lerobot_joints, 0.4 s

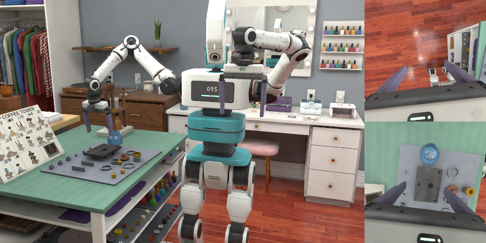R joints 15 135 -59 107 127 -59 159, 171 -597 140, -16 1 -99, 8 100 0, 128. L joints 138 25 -123 72 -47 97 -144, 497 195 375, 0 0 -100, 0 -100 0, 128. Torso joints 391. Base. Camera 1695 383 654, -92 -31 -25, -32 95 0
{"right_j1.pos": 14.7, "right_j2.pos": 134.6, "right_j3.pos": -58.9, "right_j4.pos": 107.3, "right_j5.pos": 127.3, "right_j6.pos": -58.7, "right_j7.pos": 159.3, "right_grip.pos": 100, "left_j1.pos": 138.5, "left_j2.pos": 25.2, "left_j3.pos": -123.2, "left_j4.pos": 71.7, "left_j5.pos": -47.2, "left_j6.pos": 96.9, "left_j7.pos": -143.9, "left_grip.pos": 100, "t1.pos": 391.3, "forward.pos": 0.0, "left.pos": 0.0, "turn_left.pos": 0.0}

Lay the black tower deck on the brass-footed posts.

{"right_j1.pos": 9.6, "right_j2.pos": 128.4, "right_j3.pos": -58.2, "right_j4.pos": 109.6, "right_j5.pos": 121.7, "right_j6.pos": -50.2, "right_j7.pos": 165.9, "right_grip.pos": 100, "left_j1.pos": 138.5, "left_j2.pos": 25.2, "left_j3.pos": -123.2, "left_j4.pos": 71.7, "left_j5.pos": -47.2, "left_j6.pos": 96.9, "left_j7.pos": -143.9, "left_grip.pos": 100, "t1.pos": 391.4, "forward.pos": -0.2, "left.pos": 0.0, "turn_left.pos": 0.0}
